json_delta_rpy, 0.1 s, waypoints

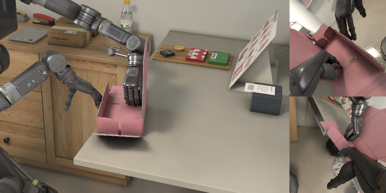R 387 3 868, -3 -2 -100, 80 60 -4, 96, tips 15 -12 123, 21 106 124, 4 107 125, -12 108 121, -28 104 102. L 541 116 857, 8 -1 -100, -9 100 -2, 0, tips 16 -41 124, 21 -55 125, 4 -51 125, -13 -51 121, -28 -50 109. Base. Camera 997 -1363 1680, -23 86 -46, 96 28 4

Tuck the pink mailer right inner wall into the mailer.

{"right": {"position": {"x": 1.5, "y": 0.1, "z": 0.4}, "rotation": {"roll": 0.0, "pitch": -0.1, "yaw": 0.2}, "thumb": {"thumb_x": 0.1, "thumb_y": 0.1, "thumb_z": 0.0}, "index": {"index_x": 0.0, "index_y": 0.9, "index_z": 0.0}, "middle": {"middle_x": 0.0, "middle_y": 0.1, "middle_z": 0.1}, "ring": {"ring_x": -0.4, "ring_y": -0.7, "ring_z": 0.5}, "little": {"little_x": -1.0, "little_y": 6.0, "little_z": -4.0}}, "left": {"position": {"x": -4.7, "y": 4.3, "z": -20.0}, "rotation": {"roll": 0.8, "pitch": 0.9, "yaw": -0.4}, "thumb": {"thumb_x": 1.6, "thumb_y": -16.5, "thumb_z": -6.2}, "index": {"index_x": -0.2, "index_y": 8.2, "index_z": -2.0}, "middle": {"middle_x": -0.2, "middle_y": 4.1, "middle_z": -1.4}, "ring": {"ring_x": 0.0, "ring_y": 0.2, "ring_z": -0.1}, "little": {"little_x": 0.0, "little_y": 0.2, "little_z": -0.1}}, "base": {"forward": 0.0, "left": 0.1, "turn_left": 0.0}}
